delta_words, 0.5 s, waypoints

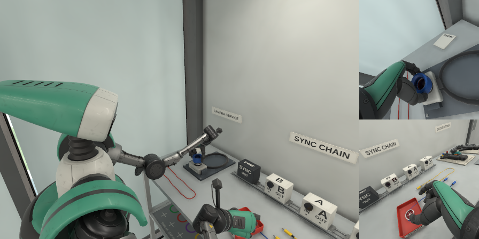R 204 580 538, 26 64 72, 94 -1 -33, 42, tips 15 8 124, 15 85 126, 7 44 74, -10 40 66, -22 39 59. L 77 622 994, 0 100 0, 69 0 -72, 51, tips 15 -14 124, 24 -80 125, 6 -80 125, -10 -43 56, -22 -42 51. Base. Camera 714, -2 36 93, 100 4 0

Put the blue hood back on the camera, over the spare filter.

R left 1 away 1 close 1t501500500i500500500m500500500r500500499l500500499 L down 9 close 14t501482497i499508499m500508498r500500500l501501501 B500500500
